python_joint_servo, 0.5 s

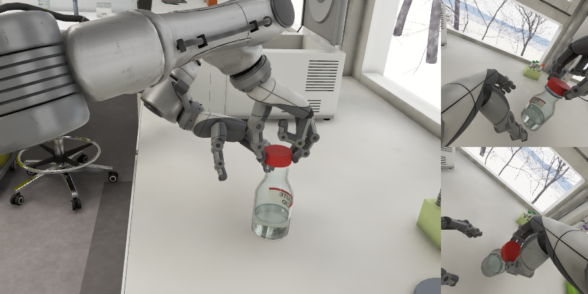R joints 103 65 -85 90 -96 66 -132, 689 -185 167, 0 0 -100, 100 5 0, 42, tips 14 21 134, 26 80 135, 7 79 135, -11 44 64. L joints 69 35 -51 108 -149 68 -58, 659 -98 92, 28 -78 -56, -94 -34 0, 95, tips 10 5 134, 25 -107 136, 6 -107 135, -11 -108 131. Torso joints 624. Camera 490 -810 487, 14 89 -44, 99 -13 5
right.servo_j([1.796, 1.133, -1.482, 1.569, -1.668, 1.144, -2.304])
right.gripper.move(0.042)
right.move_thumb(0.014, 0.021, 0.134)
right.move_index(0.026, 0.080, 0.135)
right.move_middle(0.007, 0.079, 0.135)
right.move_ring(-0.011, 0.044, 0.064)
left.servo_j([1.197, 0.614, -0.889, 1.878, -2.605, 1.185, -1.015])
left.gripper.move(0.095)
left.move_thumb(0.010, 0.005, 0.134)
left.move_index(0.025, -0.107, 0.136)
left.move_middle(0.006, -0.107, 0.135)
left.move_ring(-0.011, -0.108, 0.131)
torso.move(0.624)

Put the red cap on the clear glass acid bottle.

right.servo_j([1.796, 1.132, -1.482, 1.568, -1.668, 1.143, -2.304])
right.gripper.move(0.027)
right.move_thumb(0.015, 0.029, 0.133)
right.move_index(0.026, 0.076, 0.135)
right.move_middle(0.007, 0.075, 0.134)
right.move_ring(-0.011, 0.046, 0.062)
left.servo_j([1.215, 0.542, -0.911, 1.800, -2.640, 1.172, -1.014])
left.gripper.move(0.096)
left.move_thumb(0.010, 0.005, 0.133)
left.move_index(0.025, -0.107, 0.135)
